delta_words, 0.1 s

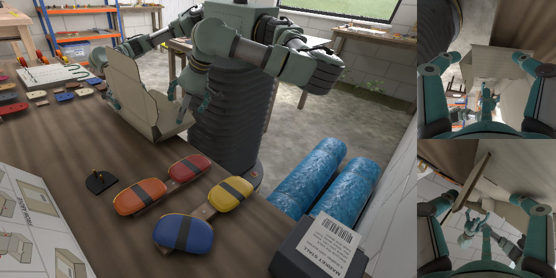R -259 388 744, 65 44 -61, 68 2 73, 101, tips 0 -62 146, 43 30 147, -53 31 147. L -58 337 617, -28 94 18, -15 14 -98, 101, tips 0 58 146, 51 -29 147, -51 -29 147. Base. Camera 1242, 4 59 81, 100 -6 0

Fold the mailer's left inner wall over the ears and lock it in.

R right 4 down 16 tipnear 1 open 28t500505500i549509486m500500500 L right 9 down 5 away 1 tipaway 6 ccw 5 tipleft 9 close 3t500499500i496502500m504502500 B500500500
